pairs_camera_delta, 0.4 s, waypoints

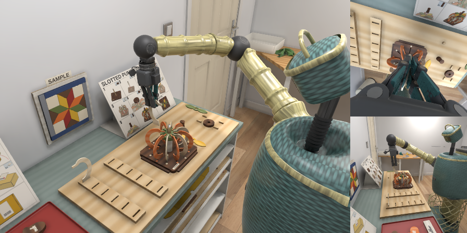R -98 -58 1096, 6 87 49, 61 -42 67, 3. Camera 803, 2 -84 -54

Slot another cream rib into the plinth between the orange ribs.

position x=+3 y=+69 z=+52 rotation rx=-0.2 ry=-1.4 rz=-1.5 grip=-3
